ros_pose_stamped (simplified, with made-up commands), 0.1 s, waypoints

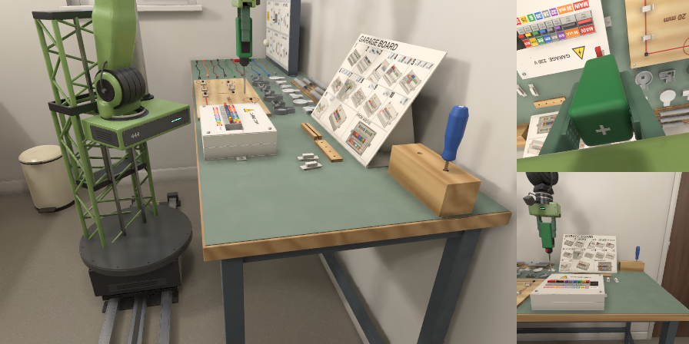R 567 66 259, 0 0 -100, -72 70 0, 41. Base. Camera 1187 -833 377, -48 76 -45, 84 54 0
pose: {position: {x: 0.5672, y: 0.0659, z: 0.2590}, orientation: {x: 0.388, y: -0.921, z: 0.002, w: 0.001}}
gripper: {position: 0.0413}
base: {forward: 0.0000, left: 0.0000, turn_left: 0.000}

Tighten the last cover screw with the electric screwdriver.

pose: {position: {x: 0.5881, y: 0.0853, z: 0.2428}, orientation: {x: 0.384, y: -0.923, z: -0.003, w: -0.001}}
gripper: {position: 0.0318}
base: {forward: -0.0001, left: 0.0002, turn_left: 0.000}
